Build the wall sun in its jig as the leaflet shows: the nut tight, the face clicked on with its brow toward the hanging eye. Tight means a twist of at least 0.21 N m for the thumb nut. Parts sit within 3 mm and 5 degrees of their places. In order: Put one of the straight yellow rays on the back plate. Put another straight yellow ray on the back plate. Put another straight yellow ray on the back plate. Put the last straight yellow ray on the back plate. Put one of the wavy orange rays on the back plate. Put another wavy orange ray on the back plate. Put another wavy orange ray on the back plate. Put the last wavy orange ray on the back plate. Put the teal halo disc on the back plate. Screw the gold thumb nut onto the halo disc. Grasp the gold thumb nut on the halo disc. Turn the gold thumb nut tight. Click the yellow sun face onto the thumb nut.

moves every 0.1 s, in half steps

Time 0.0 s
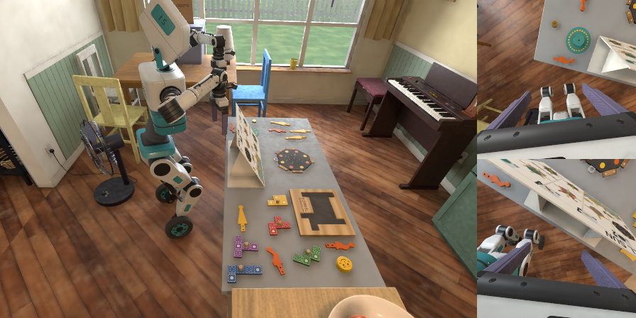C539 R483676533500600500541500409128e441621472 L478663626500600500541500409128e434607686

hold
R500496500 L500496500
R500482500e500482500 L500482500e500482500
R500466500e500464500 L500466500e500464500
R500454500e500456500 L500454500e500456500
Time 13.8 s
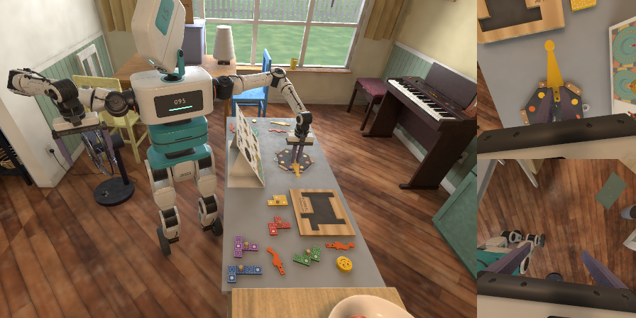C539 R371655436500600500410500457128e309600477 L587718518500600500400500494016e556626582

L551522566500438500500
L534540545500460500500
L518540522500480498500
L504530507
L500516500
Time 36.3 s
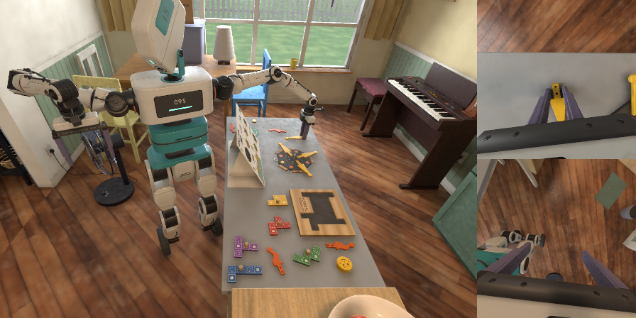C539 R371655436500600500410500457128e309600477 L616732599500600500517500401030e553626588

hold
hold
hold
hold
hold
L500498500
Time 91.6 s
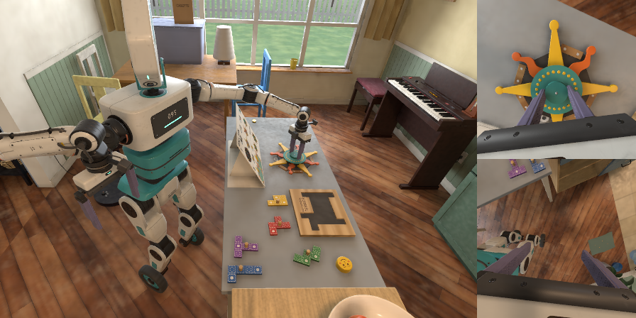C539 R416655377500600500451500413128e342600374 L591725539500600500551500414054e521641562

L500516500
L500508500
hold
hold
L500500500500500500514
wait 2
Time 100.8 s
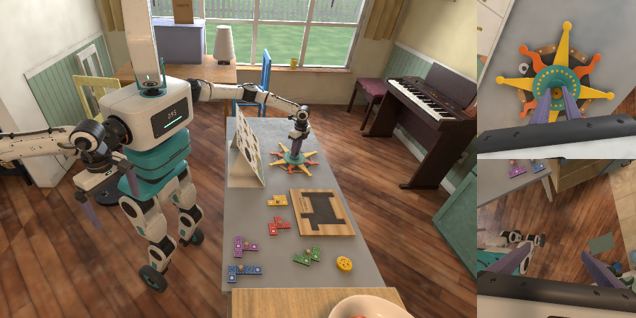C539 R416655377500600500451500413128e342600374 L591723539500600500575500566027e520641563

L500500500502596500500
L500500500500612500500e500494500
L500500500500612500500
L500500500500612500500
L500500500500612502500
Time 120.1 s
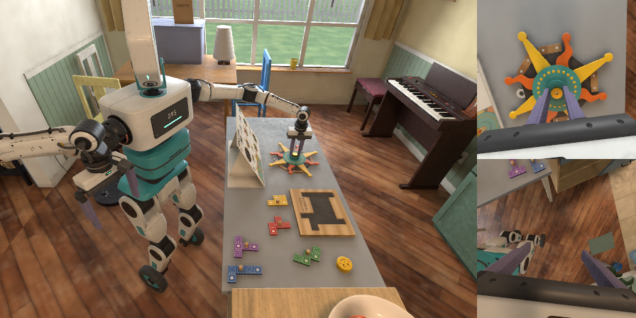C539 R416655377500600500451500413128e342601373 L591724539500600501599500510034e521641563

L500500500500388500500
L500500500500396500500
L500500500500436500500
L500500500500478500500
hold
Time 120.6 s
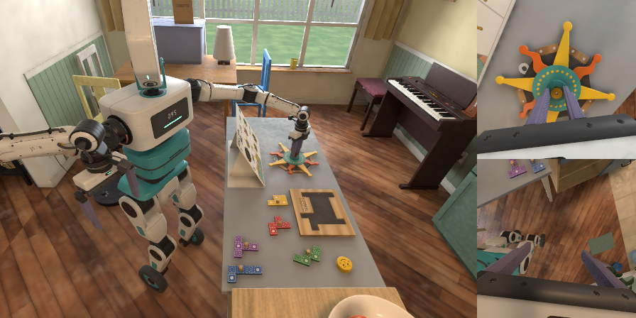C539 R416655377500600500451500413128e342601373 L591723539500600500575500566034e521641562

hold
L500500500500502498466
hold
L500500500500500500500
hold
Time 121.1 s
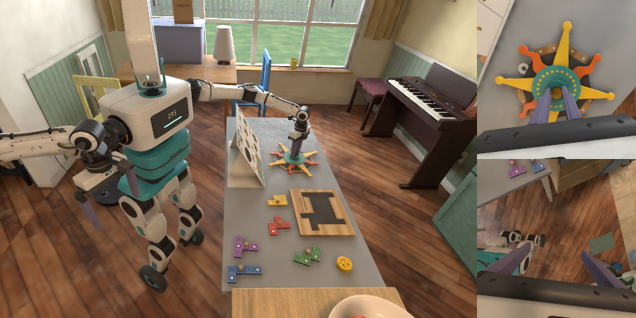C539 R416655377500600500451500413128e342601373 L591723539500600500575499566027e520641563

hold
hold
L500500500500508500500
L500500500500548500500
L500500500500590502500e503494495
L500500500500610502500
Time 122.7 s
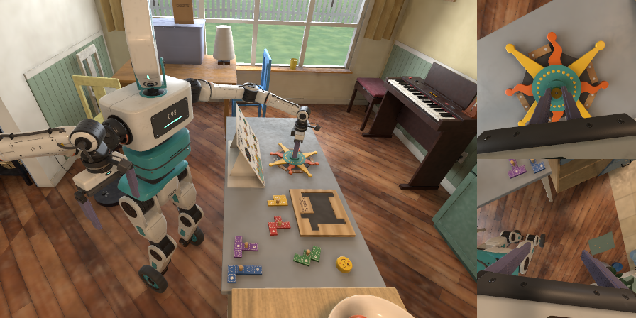C539 R416655376500600500451500413128e342601373 L591724539500600500464500407027e521641563

L498500500500614500500
L498500500502614500500
L498500500502612500500e504496499
L498500500500612502500
L498500500500614500500
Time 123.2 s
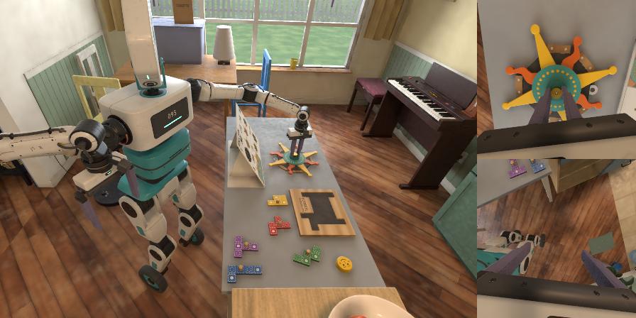C539 R416655377500600500451500413128e342601373 L591724539500600500401500489027e521641562

L498500500500614500500
L500500500502612500500
L500500500502612500500e500494500
L500500500500614500500
L500500500500614500500
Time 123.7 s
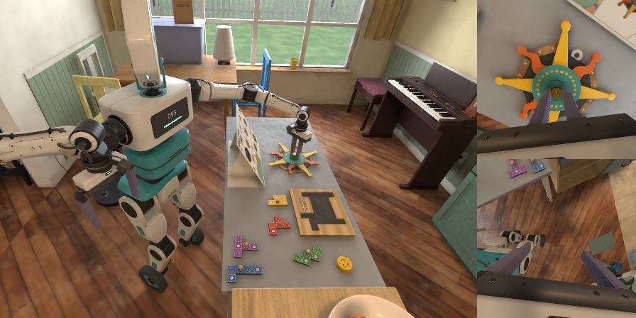C539 R416655377500600500451500413128e342601373 L591724539500600500444500583027e521640563

L500500500500604500500
L500500500500564500500
L500500500500522500500
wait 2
L500500500500500500510
L500500500500500500507
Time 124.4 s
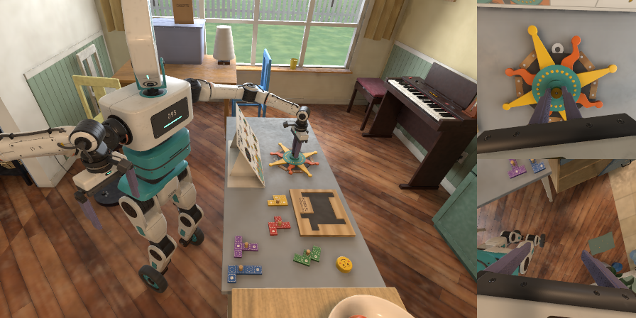C539 R416655377500600500451500413128e342601373 L591724539500600500481500598027e521641563

hold
hold
hold
hold
L500500500500492500500
L500500500500452500500
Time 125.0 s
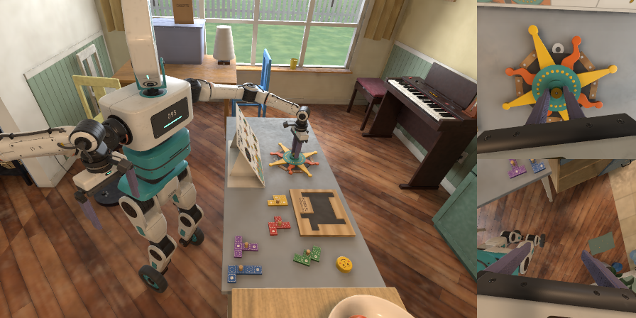C539 R416655377500600500451500413128e342601373 L591724539500600500478500598034e521641563

L500500500500408500500e503496497
L500500500500390500500
L500500500500386500500
L500500500500386500500
L500500502500388500500e500498500
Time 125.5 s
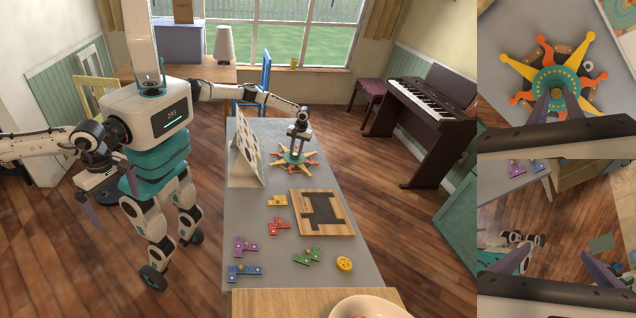C539 R416655377500600500451500413128e342600373 L591724539500600500406500534034e521641563

L500500500500388500500
L500500500500386500500
L500500500500386500500
L500500500500386500500e500494500
L500500500500386500500
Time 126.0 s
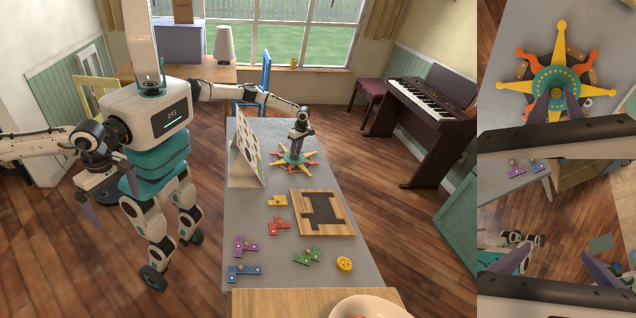C539 R416655377500600500451500413128e342601373 L591724539500600500426500432034e521641562

L500500500500388500500
L498500500500388500500
L500500500500386500500
L500500500500386500500
L500500500500386500500e498496500
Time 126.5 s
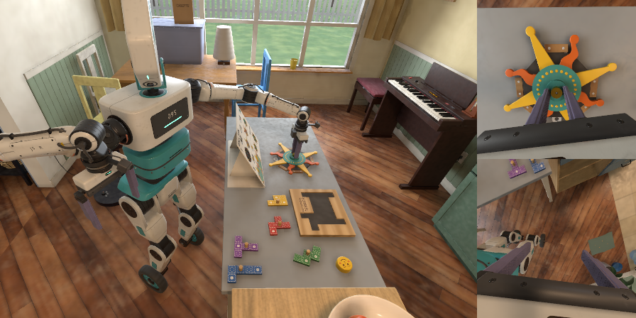C539 R416655377500600500451500413128e342601373 L591724539500600501526501404034e521641562

L500500500500388498500
L500500500500388498500
L500502500498386500500
L500500500498386500500e500496500
L500500500500388500500
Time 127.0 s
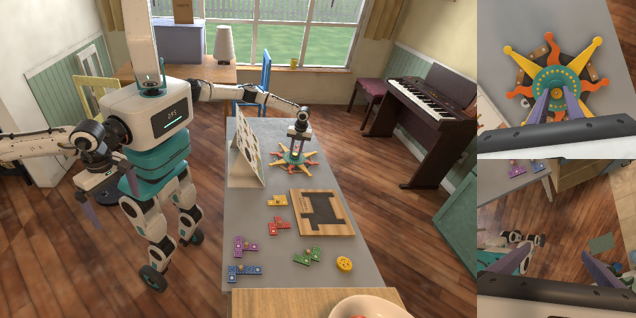C539 R416655377500600500451500413128e342601373 L591724539500600500598500479034e521641562

L500498500500388500500
L500500500500386500500
L500500500500394500500
L500502500500436500500
L500500500500478500500
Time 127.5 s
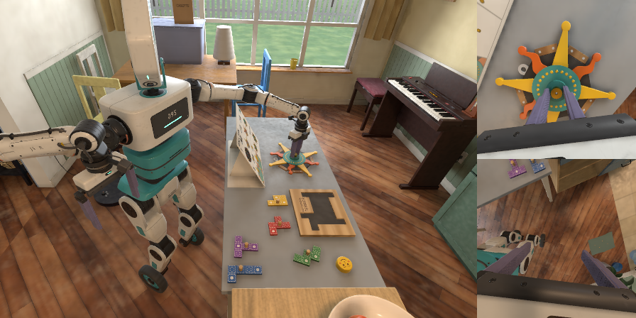C539 R416655377500600500451500413128e342601373 L591724540500600500575500566034e521642562

hold
hold
L500500500500502498466
hold
L500500500500500500500
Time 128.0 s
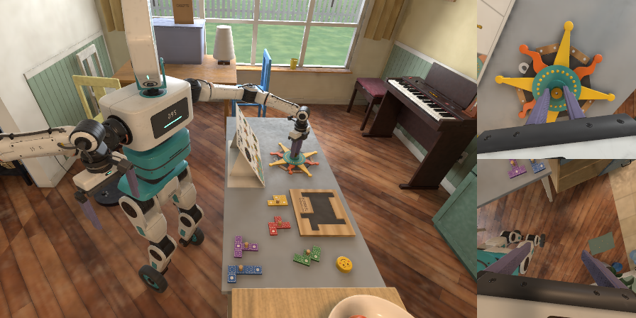C539 R416655377500600500451500413128e342601373 L590724539500600500574500567034e520642563

hold
hold
hold
L500500500500508500500
L500500500500546500500e502492500
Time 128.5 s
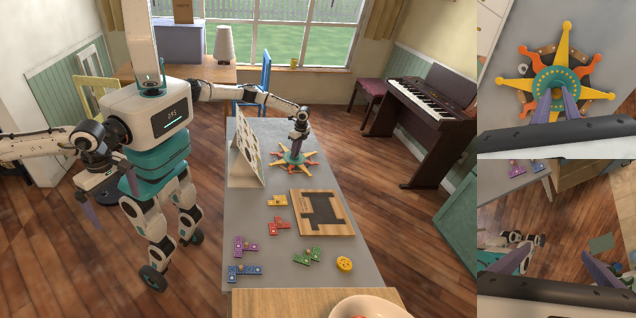C539 R416655377500600500451500413128e342601373 L590724540500600500579500561025e520642563

L500500500500588500500
L500500500500606500500
L500500498500610500500
L500500498500610500500
L500500498500610500500
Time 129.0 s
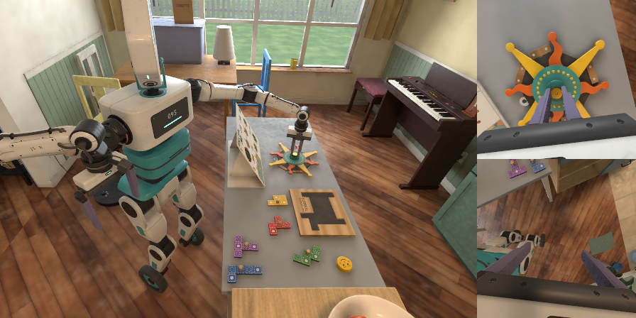C539 R416655377500600500451500413128e342601373 L591724540500600500594500465025e521641563

L500500498500610500500e500494500
L500500498500610500500
L498500499500610500500
L498500499500610500500
L498500500502610500500
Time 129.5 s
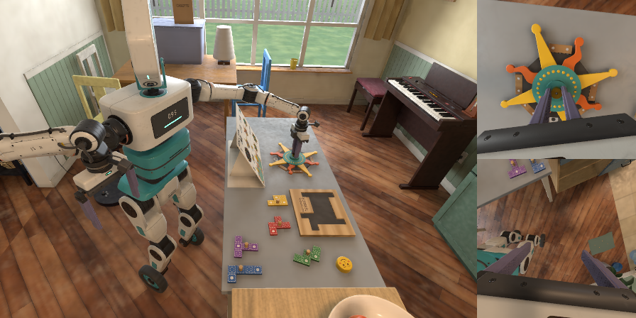C539 R416655377500600500451500413128e342601373 L591724539500600500515500401025e521641562

L498500500500610500500e502496500
L498500500500610500500
L498500500500610500500
L498500500500610500500
L498500500500608500500
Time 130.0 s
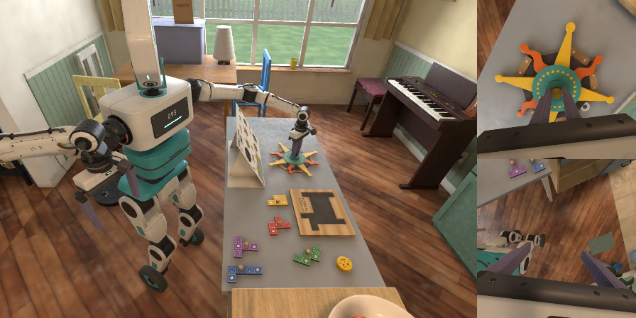C539 R416655377500600500451500413128e342601373 L591724539500600500421500439025e521641562

L498500500500608500500e504494499
L499500502500610500500
L499500502502610500500
L499500502502610500500
L500500502500610500500
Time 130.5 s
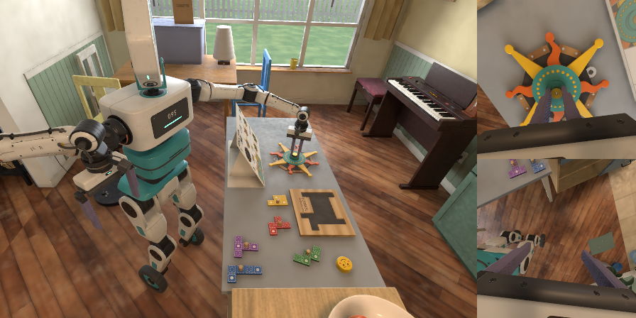C539 R416655377500600500451500413128e342601373 L591724539500600500408500539025e521641563

L500500502500602500500
L500500502500562500500
L500500502500522500500
hold
hold
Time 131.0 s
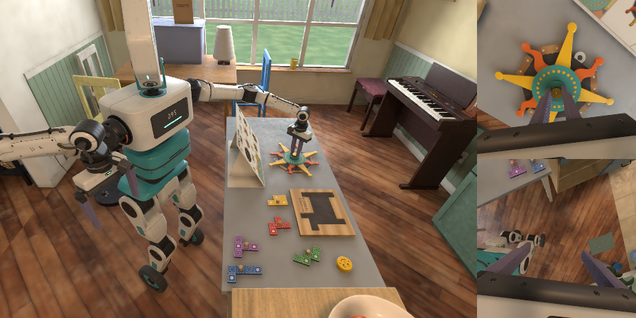C539 R416655376500600500451500413128e342601373 L591724539500600500429500570025e521641562

L500500500502522500500
L500500500502538500500e500492500
L500500500500528500500
hold
L500500500
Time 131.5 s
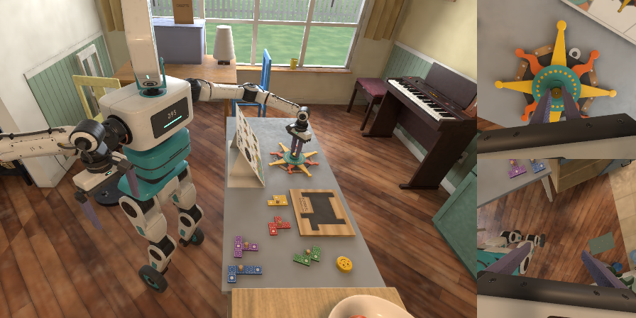C539 R416655377500600500451500413128e342600373 L591724539500600500442500581025e521640562

hold
L500500500500502500540
L500500500500502500540
L500500500500502500540
L500500500500502500540
L500500500500502500532
hold
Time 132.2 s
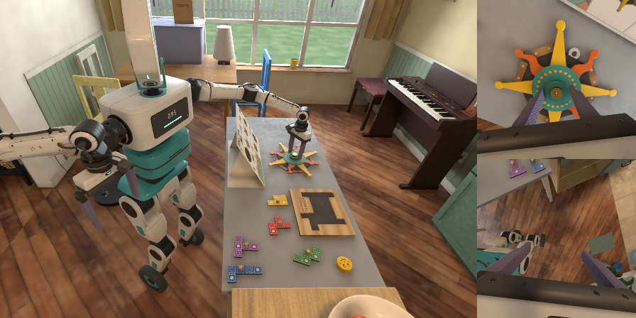C539 R416655377500600500451500413128e342601373 L591724539500600500443500582065e521640562

hold
hold
hold
hold
L500498500
L500486500
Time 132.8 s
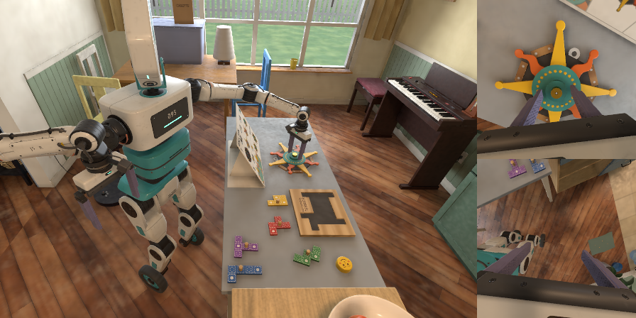C539 R416655377500600500451500413128e342601373 L590724539500600500443500582070e521640562

L500472500
L500466500
L500470500
L500482500
hold
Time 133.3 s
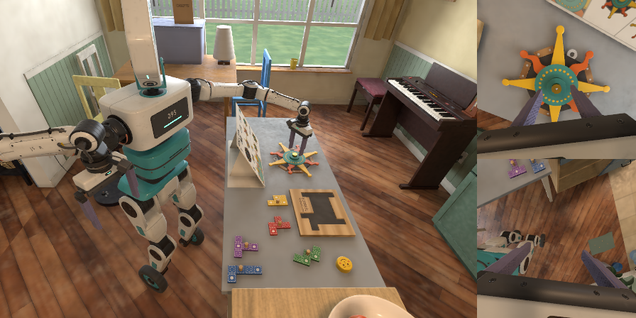C539 R416655377500600500451500413128e342601373 L591717540500600500443500582070e521638564

hold
B500500499
B501500492
B501500479
L501500498 B501500464
R498500499 L501500496 B501500451
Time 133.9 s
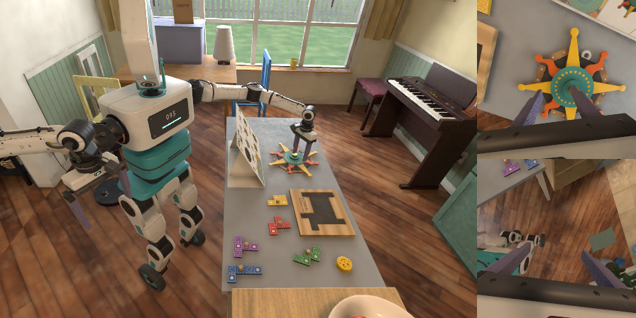C539 R408655376500600500444500417128e336601378 L595717524500600500449500586070e526638557

B502500441
R498500500 L500500498 B502500434
L500500498 B502500431
B502500431
B502500433
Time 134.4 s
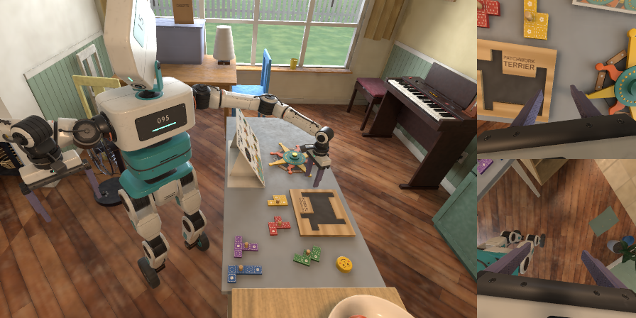C539 R380655380500600500424500435128e311601400 L599717474500600500473500596070e540638524

B501499439
B501499449
L500498502 B501500461
B501501475
R502500500 L503502503 B501500490
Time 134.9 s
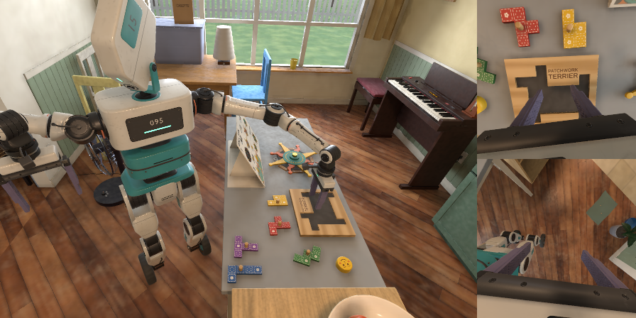C539 R364655385500600500415500447128e298601418 L595717445500600501489499599070e546638500

R502500500 L501502506 B507500498
B519500500
L501502496 B533500498
B545500497
B554500497
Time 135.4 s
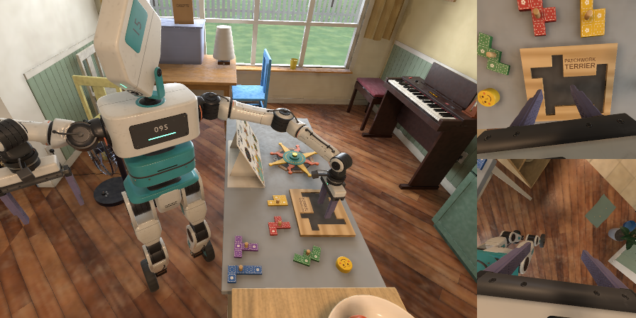C539 R372655372500600500415500448128e305601407 L604717430500600500489500599070e553638488

B558500497
B557500497
B552500497
B544499497
B533499498
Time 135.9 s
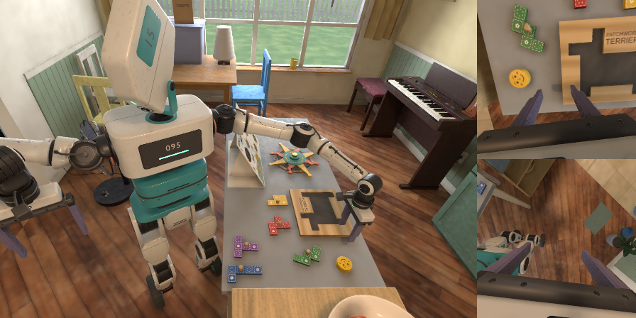C539 R386655347500600500414500449128e319601383 L618717403500600500490500600070e568638461

B520500499
hold
hold
hold
hold
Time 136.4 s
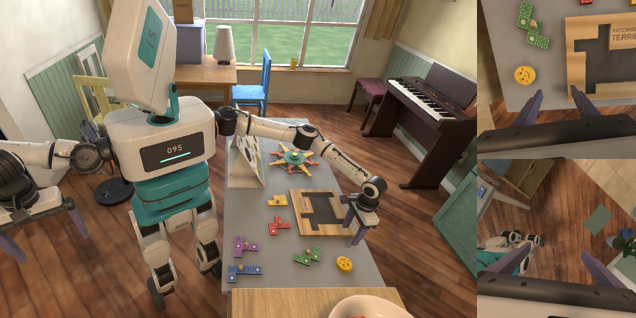C539 R388655345500600500414500449128e322601379 L620716401500600500490500600070e571638457

hold
hold
hold
L499500496500484500500
L498500492500464500500
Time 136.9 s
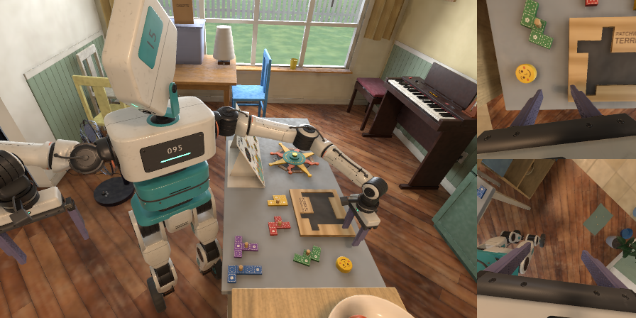C539 R388655345500600500414500449128e322601379 L620717400500600500482500598070e571638456

L495500489500440500500
L492500485500420500500
L492500483500410500500
L494500483500406500500
L494500483500404500500e499498486
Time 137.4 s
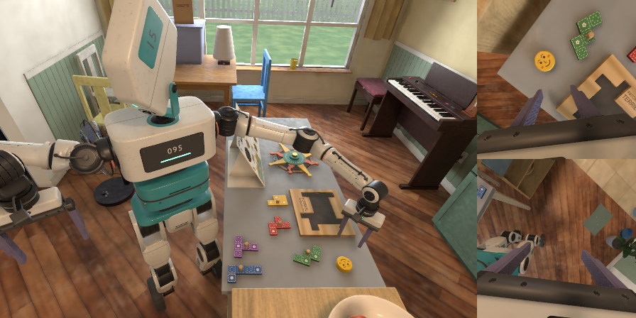C539 R388655345500600500414500449128e322601379 L618717396500600500416500555070e571639454

L491500482500404500500e500494484
L491498482500406500500
L491500482500406500500
L494502483500404500500
L494500483500404500500
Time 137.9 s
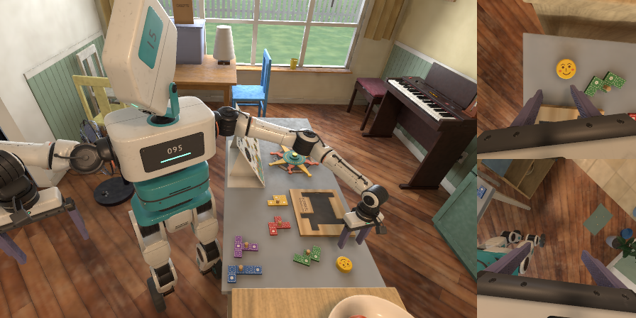C539 R388655345500600500414500449128e322601379 L616717391500600500406500466070e570639450

L492500483500406500500
L491500482500406500500
L493500481500404500500e496496484
L494500483500404500500e497494486
L493500481500406500500e495498487
